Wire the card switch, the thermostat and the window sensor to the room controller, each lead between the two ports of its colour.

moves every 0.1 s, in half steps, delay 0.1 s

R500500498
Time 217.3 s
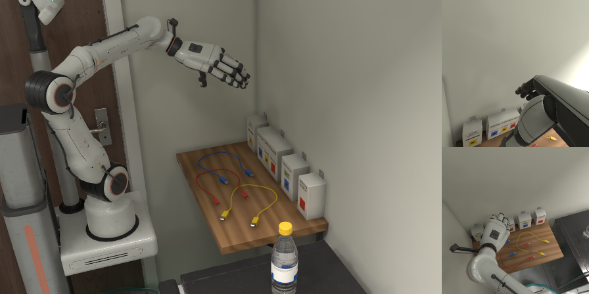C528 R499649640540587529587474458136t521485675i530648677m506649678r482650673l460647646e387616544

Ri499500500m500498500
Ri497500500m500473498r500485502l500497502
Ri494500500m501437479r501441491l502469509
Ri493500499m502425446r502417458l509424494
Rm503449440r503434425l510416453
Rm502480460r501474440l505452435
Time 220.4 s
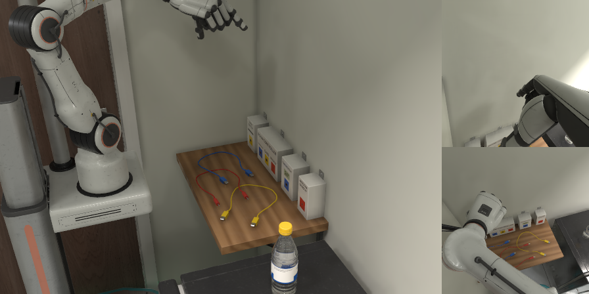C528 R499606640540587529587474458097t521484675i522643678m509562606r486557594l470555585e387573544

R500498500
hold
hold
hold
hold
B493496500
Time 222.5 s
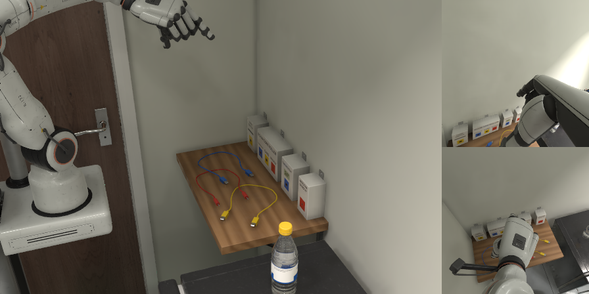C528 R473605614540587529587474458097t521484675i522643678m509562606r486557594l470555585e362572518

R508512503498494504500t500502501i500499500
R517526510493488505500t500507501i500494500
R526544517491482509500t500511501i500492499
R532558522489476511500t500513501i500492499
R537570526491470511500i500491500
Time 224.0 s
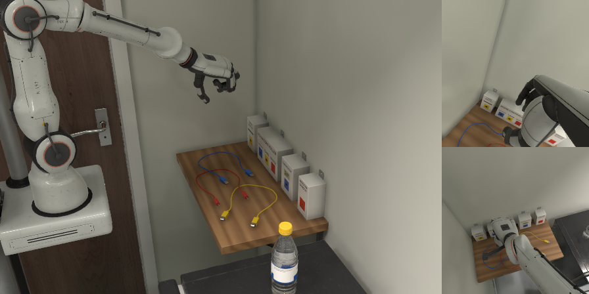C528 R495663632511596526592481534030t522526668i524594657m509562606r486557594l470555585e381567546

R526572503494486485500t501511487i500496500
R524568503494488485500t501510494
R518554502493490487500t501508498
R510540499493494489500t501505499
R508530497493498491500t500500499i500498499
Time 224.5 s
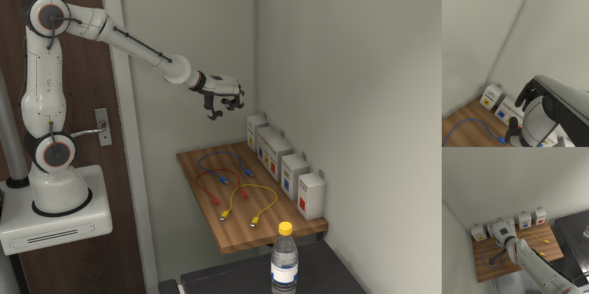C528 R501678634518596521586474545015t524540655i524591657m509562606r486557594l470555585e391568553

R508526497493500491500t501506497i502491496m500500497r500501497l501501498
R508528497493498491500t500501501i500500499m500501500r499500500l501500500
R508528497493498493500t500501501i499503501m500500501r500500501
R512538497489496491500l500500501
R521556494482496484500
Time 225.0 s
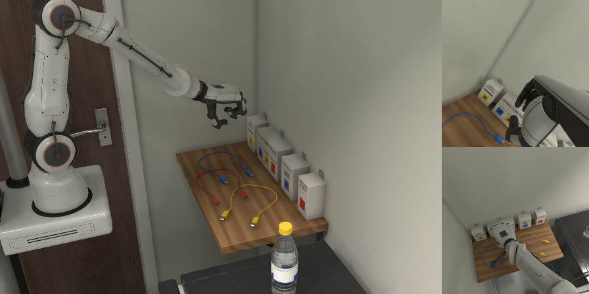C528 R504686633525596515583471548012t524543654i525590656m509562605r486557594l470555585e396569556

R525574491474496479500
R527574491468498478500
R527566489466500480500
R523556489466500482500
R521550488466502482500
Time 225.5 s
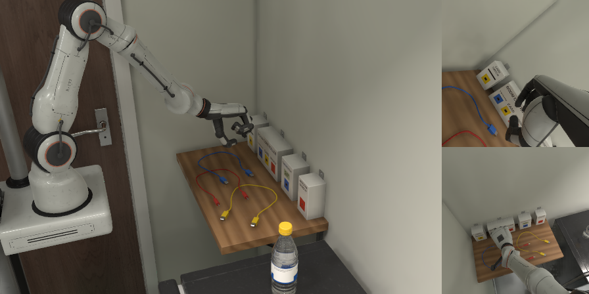C528 R513706628542590487576473559012t524543654i525591656m509562606r486557594l470555585e411577570

R521542490464504484500
R521536492463506486500
R519530496463508486500
R516526500463508488500
R511520505465510492500
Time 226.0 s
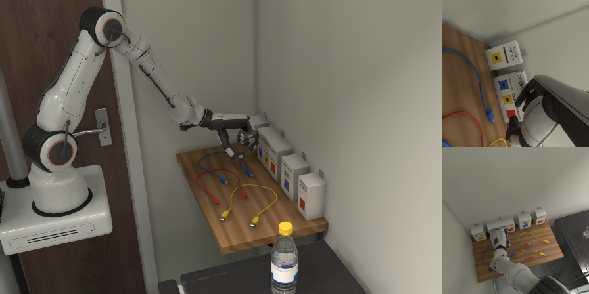C528 R519716625550574456577485562012t524543654i525591656m509562606r486557594l470555585e418587584

R507514509466512494500
R503510512470512497500
R499508512476512497500
R497504510482508500500
R495502507488506501500
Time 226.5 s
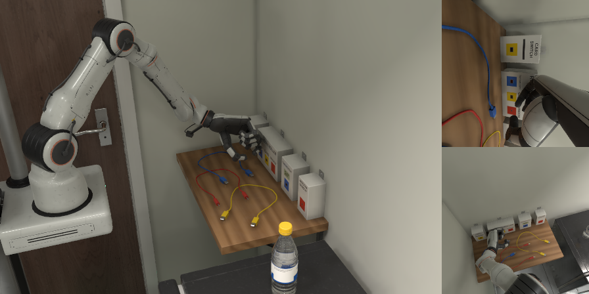C528 R520718626546560435583498556012t524543654i525591656m509562606r486557594l470555585e421596595

hold
hold
hold
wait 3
R498496498
R498496496
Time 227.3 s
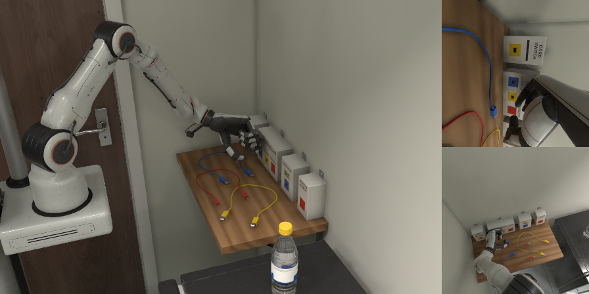C528 R520718627545557432584500555012t524543654i525591656m509562606r486557594l470555585e421598597

hold
hold
hold
R499510494500502500500
R499522490500506500500
R498538486500510500500
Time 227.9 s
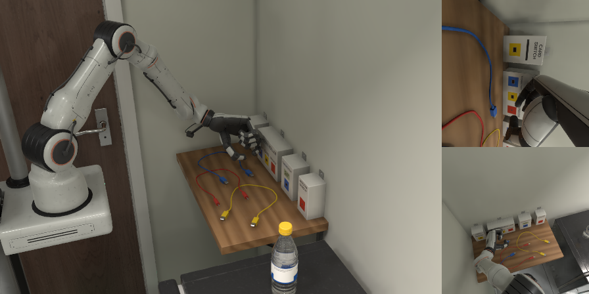C528 R520719626545557431584500554012t524543654i525591656m509562606r486557594l470555585e422599597

R498544486500512500500
R498544486498512500500
R499536492500508500500
R498526496
R498516496
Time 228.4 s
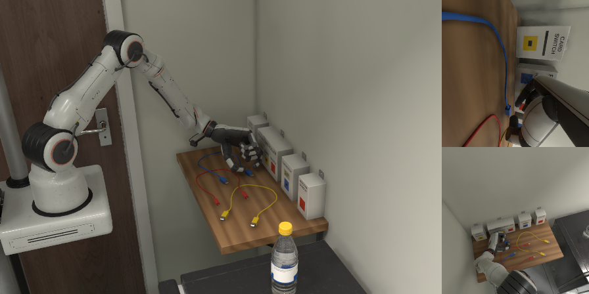C528 R519731623537557427589501546012t524543654i525591656m509562606r486557594l470555585e426608603

R498506496500500500500
hold
hold
hold
R498502498t500506500i500495500
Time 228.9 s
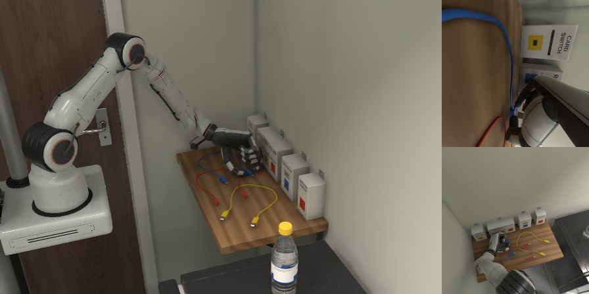C528 R519732623537557427589501546012t524543654i525591656m509562606r486557594l470555585e426609603

R498506496
Ri501495500
Ri501495500
Rt501501500i501495500
Rt500502500i500495500
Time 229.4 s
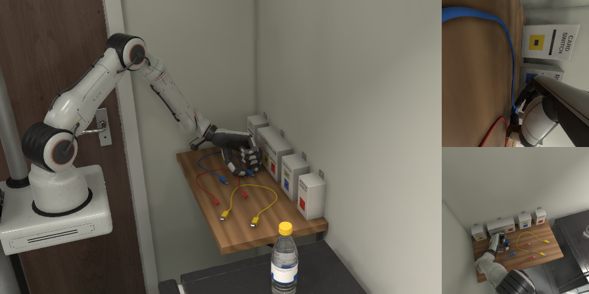C528 R519733623537557427589500546003t524549654i525585657m509561605r486557594l470555585e427609603

Rt500500499i500498499
Rt501504498i501495497m500500497r500500497l500500497
Rt501508496i502491495m500499495r500500496l501500496
Rt501509496i502490495r500500496l501501496
Rt501510496i502490495m500500495r500500496l501501496
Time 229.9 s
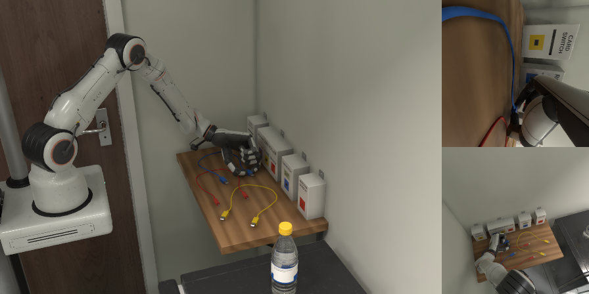C528 R519733623537557427589500546000t524550653i526582656m509561601r486557590l470556581e427609603

Rm500500495r500500496l501501496
Rm500500496r500501496l501501497
R498496498m500500496r500501496l500501497
R498490498500498500500m500500496r499501496l500501497
R498480500498492500500t501508497i501491496m500500496r499501496l500501497
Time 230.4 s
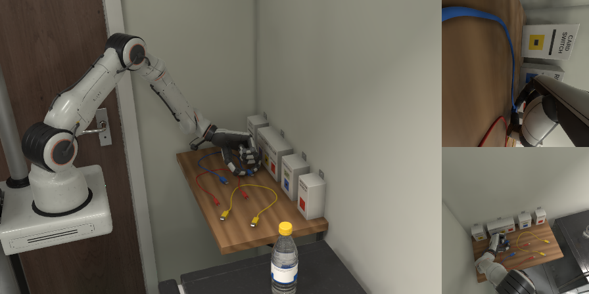C528 R519733623538557427589501546000t524550653i526582656m509561594r486558584l470558575e426609603

R500470502500486500500t501504499i500494498m500501497r499501497l500501497
R500460502500480500500t501503499i501495498m500502498r500502497
R498456502500474500500t501504499i501495498m500502498l500501499
R495460506500468500500t501506498i501494497m500502498r500502499
R497466508502466500500t501507497i501493496
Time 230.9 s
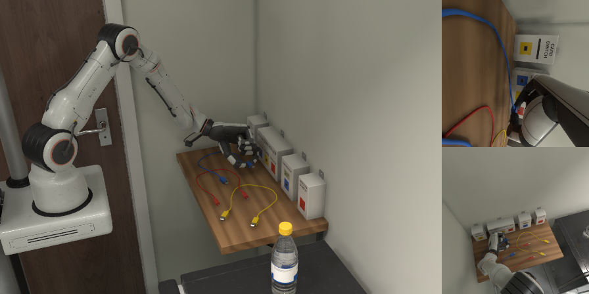C528 R519723625552556436577501564002t524550654i526582657m509563589r486560580l469560572e422598596

R497476510502464500500t501508497i502492496
R497484512502466500500t501509497i502491496
R497490512500466500500t501510496i502490495
R496492514500464500500
R496494514502464500500
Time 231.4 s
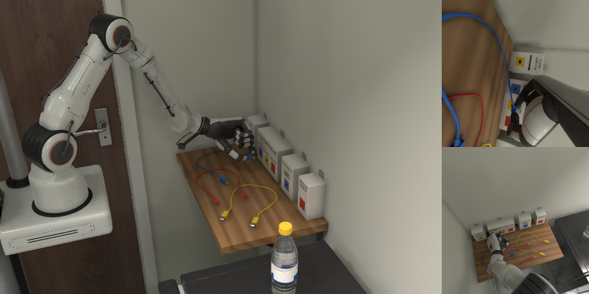C528 R520719630569556454555501584001t524551654i526582656m509564589r486561580l469560572e421592589

R497492512502466500500
R499492512502464500500
R499492512502464502500
R499492512502464502500
R499490512502464500500
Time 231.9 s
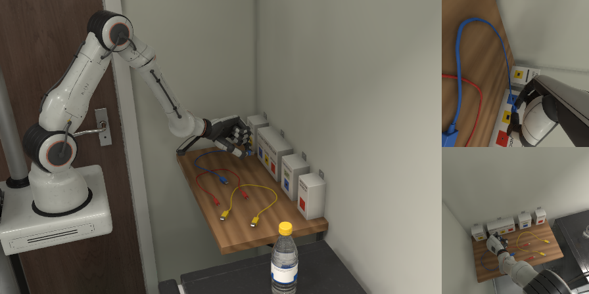C528 R520718636580557482521501598001t524551654i526582656m509564589r486561580l469560572e422587581

R499492512502466500500
R499494512502466500500
R498492514502464500500
R499492512502464502500
R501494510502468502500
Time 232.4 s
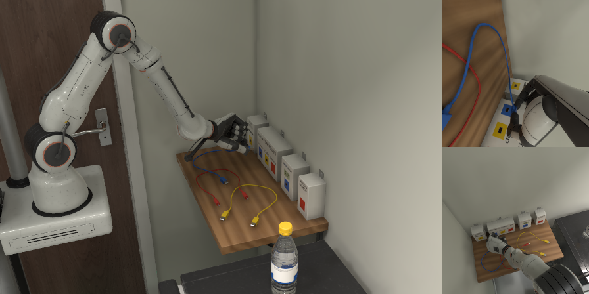C528 R519716641582557506492501600001t524551654i526582656m509564589r486561580l469560572e425587575

R501494510502472502500
R499494508502478500500
R500496504500484500500
R500496502500490500500
Rt501506498i501493497r499501499
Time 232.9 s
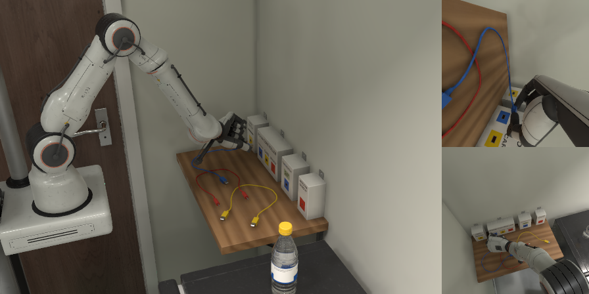C528 R519715645579557524471501596001t524551654i526582656m509564589r486561580l469560572e429588571

Rt501505498i500494497
Rt501503499i500495498
hold
hold
R504508500502500500500t501506498i501493497m500500501
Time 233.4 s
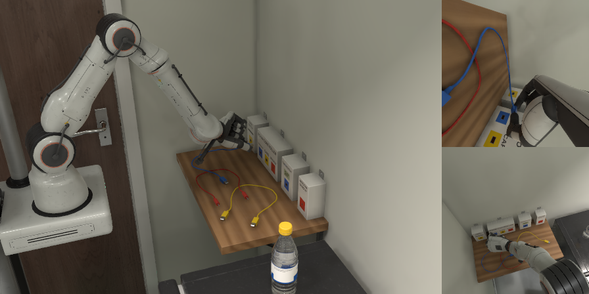C528 R519715645578557524470501596002t525550654i525582657m509564589r485561579l469560572e429588571

R508518501t501508497i502492496
R514528502504500502500t501509497i502491496
R516532504504498502500
R518532504504498500500m500500499
R516526504504500500500
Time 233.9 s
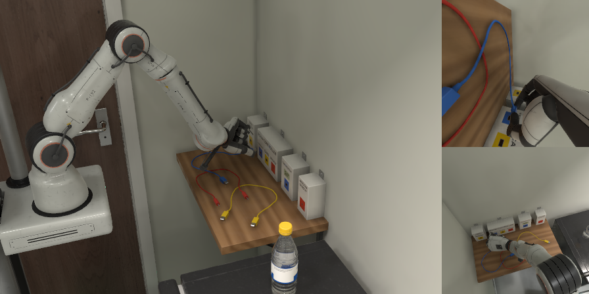C528 R522723646577558526470498595001t525550654i526582657m509564589r485561579l469560572e436595574

R512514501
R508506501
R506500501
R504498498
hold
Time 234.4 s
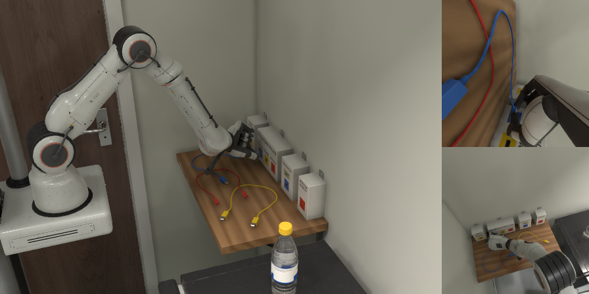C528 R525725647577558527470496595001t525550654i526582657m509564589r485561579l469560572e439597574

hold
R498498500
hold
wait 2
R500496498
R502496500
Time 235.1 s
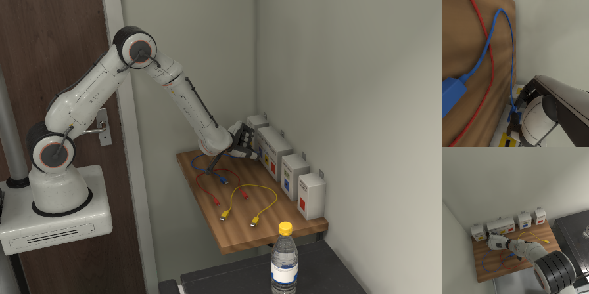C528 R525725647577558527470497595001t525550654i526582657m509564589r485561579l469560572e439598574

R504496500
R506496501
R508496501t501510496i501489495
R508498501t501512495i502488494
Rt502514494i503486493
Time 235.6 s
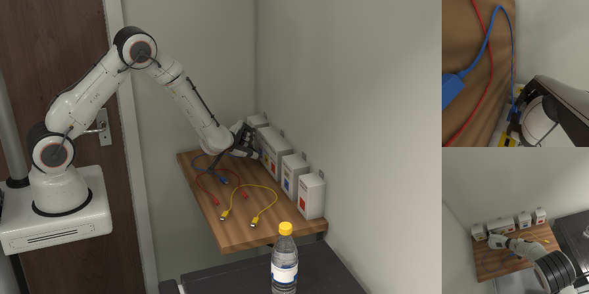C528 R526725647577558526470497595001t525550654i526582657m509564589r485561579l469560572e439598574

Rt502516493i503484492
Rt502518492i503482490
Rt502519491
hold
R506498503
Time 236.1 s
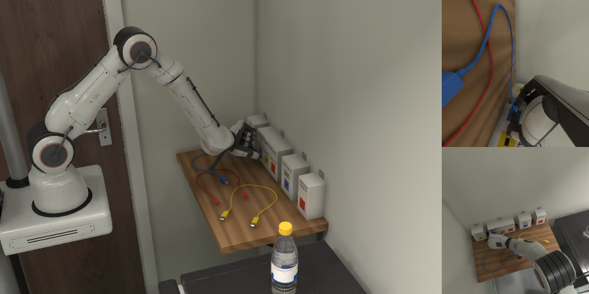C528 R527725647577558526470497595001t525550654i527582657m509564589r485561579l469560572e439598574

hold
R506498503
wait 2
R502498500
R496498500
R492498497
R490498497
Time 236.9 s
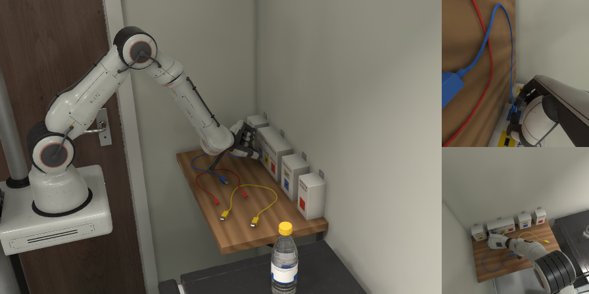C528 R526725647577558526470496595001t525551654i527582657m509564589r485561579l469560572e439598574

R493496495
R498496496t502514494i501485492
R504498496t502510496i501489495m500501499r500501498l500500499
R506500499t502508497i501491496r500501499
R508498501
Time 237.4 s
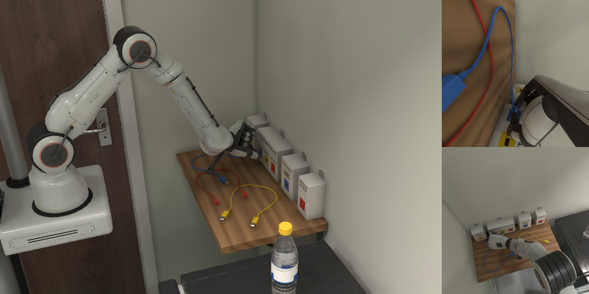C528 R526725647577558527470497595002t524550654i526582657m509565588r485561578l468560572e439597574

R508496501t501509496i501490495m500499501
Rt501511495i502488494l501500501
Rt501513494i502487493r500500501
Rt502515493i503485492
Rt502517492i504483491
Rt502519491i504482490
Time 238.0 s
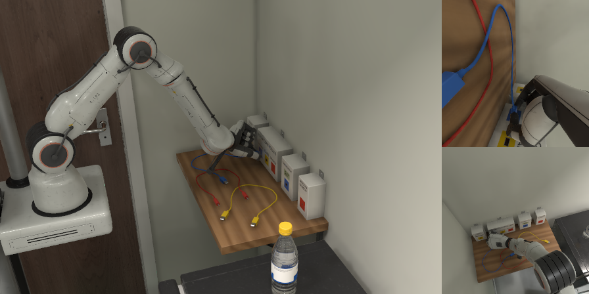C528 R527725647577558527470497595001t525550654i526582657m509564589r486562579l468560572e439598574

R506498499
R506498501
hold
hold
R508498501500498500500t503527486i500475484m500500501
R510498501t503532482i501470479
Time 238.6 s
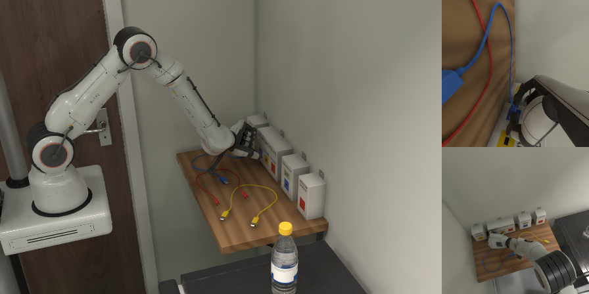C528 R527725647577558527470496595001t526551654i531581656m509564589r486562579l468560572e439598574

R512498501t504532481
R510498501t505533480i506469478m500500499
R512496501
R514496502
hold
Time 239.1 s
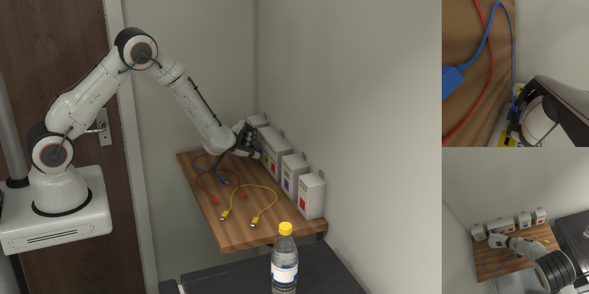C528 R528725648577558527469496595001t525551654i526582657m509564589r486562579l468560572e440599574

hold
R514496502504498500500
R516496500506496501500
R516494502500500498500
R514494504492506497500
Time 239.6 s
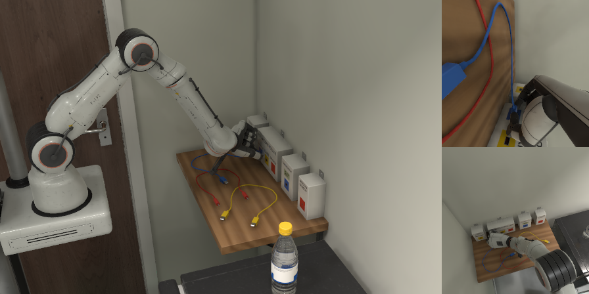C528 R528725648576558530467495594001t525551654i526582657m509564589r486562579l468560572e441599574

R514496504494508497500
R514498504500508498500
R514498502506502501500
R514498500510496503500
R514498500506496501500
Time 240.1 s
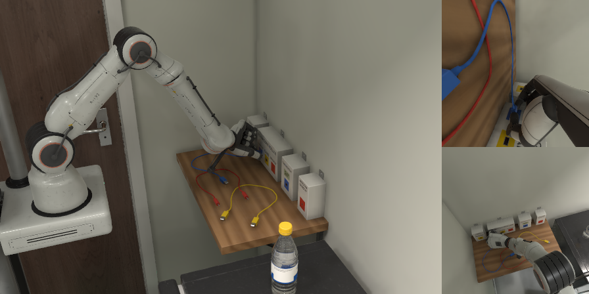C528 R528725648577558527470495595001t525551654i526582657m509564589r486562579l468560572e440599574

R514496502500500498500
R514496502
R514496502500500500500
R514496502500500500500
hold
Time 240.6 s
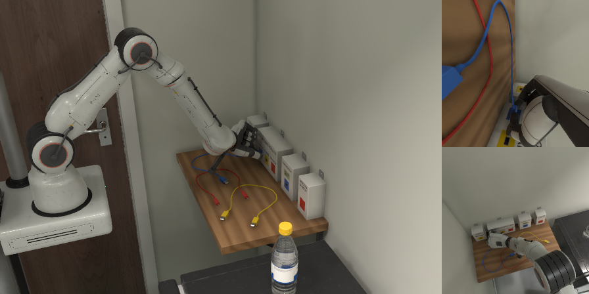C528 R528725648577558527469496595001t525550654i526582657m509564589r486562579l468560572e440599574

R512496501t503525487i505475485
R508498499t501509496i502491496
R500500496500498500500t500499500i500501500
R493502495494500497500
R487502494486502496500t500498500i499502500
R480502496482502496500t500498500i499502500
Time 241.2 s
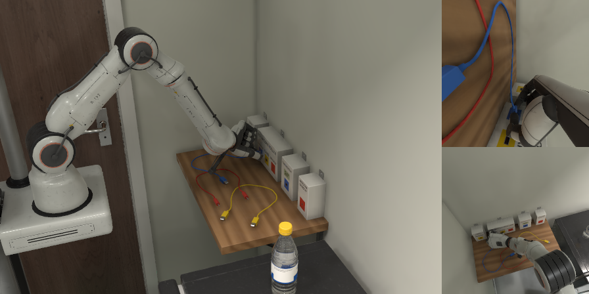C528 R527726647578558525469500595004t525549654i526584657m509564589r486562579l468560572e438597575

R478500496483500494500t500497500i500502500
R478502498483500494500
R480500498484502496500t500499500
R486500498490502497500i500501500m500499504r500499502l500499502
Rt500501500m500498509r500497508l501497507
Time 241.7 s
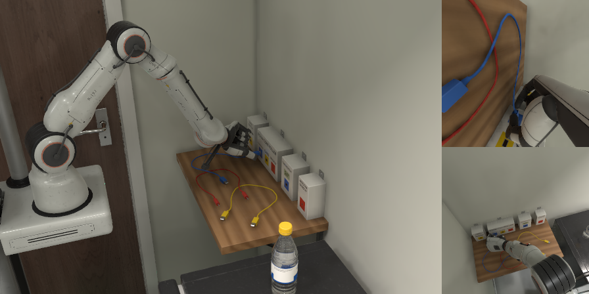C528 R523726646580557516470515594008t525546654i526586657m509564589r486562579l468560572e434594577

Rm500497511r500498505l501498505
Rt499500500m500499510r500496506l501498507
Rt499503501i500497500m500501508r500498508l501498507
Rt499505501i500494500
hold
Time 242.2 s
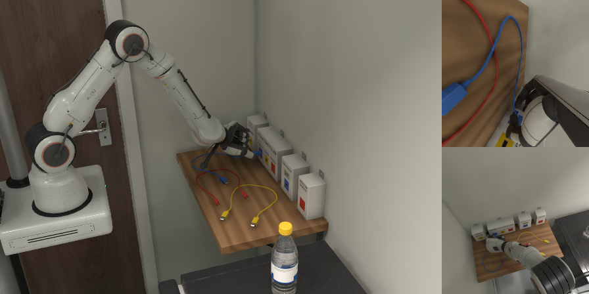C528 R522726646581557515471517594004t524548655i526585657m509562604r486557592l469555584e433594577

Rt500504500i500494500
Rt500499499i500498499
Rt502512493i503487492m500500498r500500498l501501498
Rt503524486i505476484m500499495r500500496l501501496
Rt505534479i507469477r500500496
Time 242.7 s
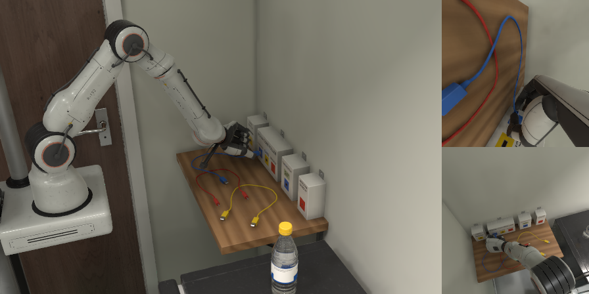C528 R522726646581557515471516594001t524550655i526581657m509562605r486557593l470555584e433594577

Rm500500495r500500496l501501496
R500500498t506535479i507468477m500500495r500500496l501501496
Rt506535478m500500496r500501496
R504498500m500500496r500501496l500501497
R508498503m500500496r500501496l500501497
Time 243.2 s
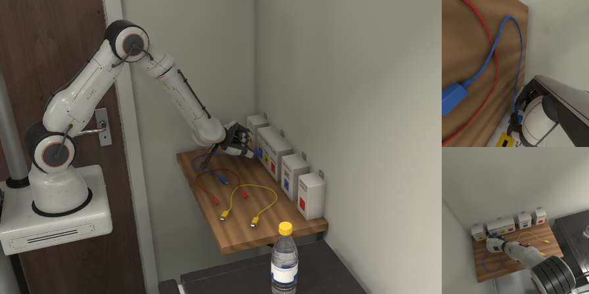C528 R522726646581557515471516594000t524550655i526581657m509561596r486557585l470557577e433594577

R514496504m500500496r500501496l500501497
R518496504m500501496l500501497
R520496504r499502498
R521496506
R525494507m500502499r499502499l500501499
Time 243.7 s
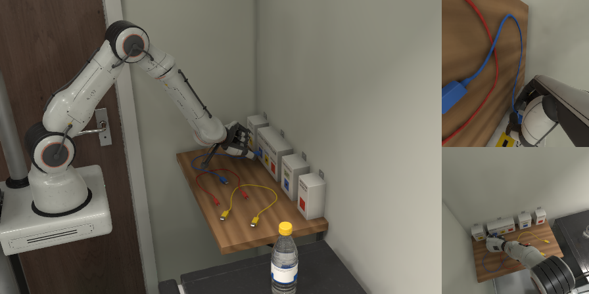C528 R523727646581557515471516594001t527550656i526580656m509562590r486559581l469559573e434594577

R525494507
R531496510
R531496510
R527496509
R525494509
